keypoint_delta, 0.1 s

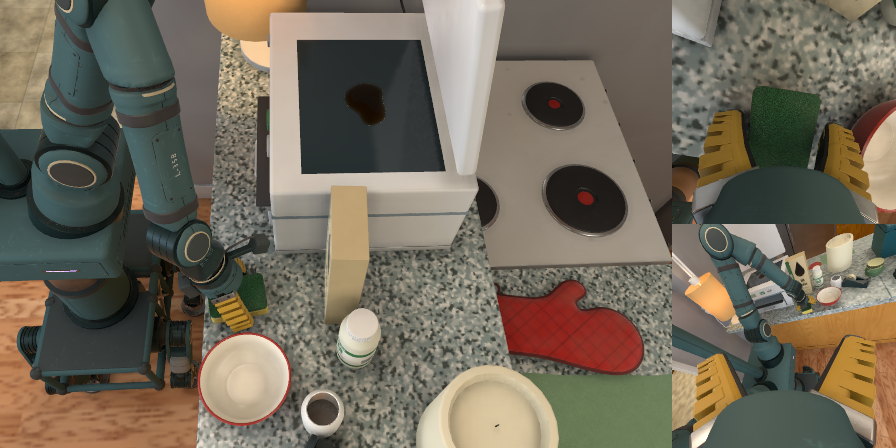R -626 457 240, 84 43 33, 23 27 -94, 87. L -114 870 351, 34 94 -6, 21 -14 -97, 71. Camera 893, 5 87 50, 100 -5 0

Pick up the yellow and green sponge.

R499500500 L499500500491505538508495464
